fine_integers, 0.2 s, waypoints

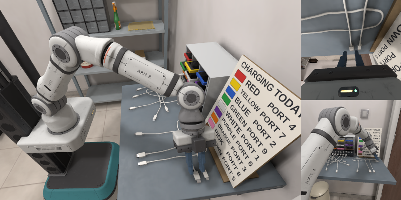R 674 -340 39, 9 -50 -86, 99 17 0, 24. Camera 559 -555 508, -3 75 -66, 100 0 -5
67375,-34045,3919,17415,20582,-4693,2390

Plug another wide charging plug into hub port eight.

67457,-34044,3919,17436,20581,-4691,2390
